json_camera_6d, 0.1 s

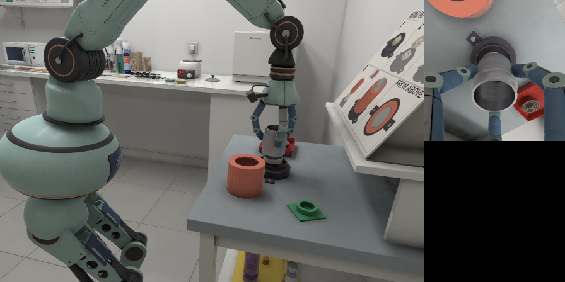R 161 -10 761, -4 93 36, -4 -36 93, 52, tips 0 -34 146, 29 17 146, -30 18 146. Base. Camera 356, 3 -93 -36
{"arm": {"position": [0.161, -0.010, 0.761], "rotation": [-0.999, -0.020, -0.049, -0.038, -0.362, 0.931], "gripper": 0.052, "thumb": [0.000, -0.034, 0.146], "index": [0.029, 0.017, 0.146], "middle": [-0.030, 0.018, 0.146]}, "base": [0.000, 0.000, 0.000]}

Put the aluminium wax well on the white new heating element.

{"arm": {"position": [0.162, -0.005, 0.761], "rotation": [-0.998, -0.017, -0.056, -0.046, -0.354, 0.934], "gripper": 0.037, "thumb": [0.000, -0.007, 0.135], "index": [-0.004, -0.002, 0.128], "middle": [0.003, -0.002, 0.128]}, "base": [0.000, 0.000, 0.000]}
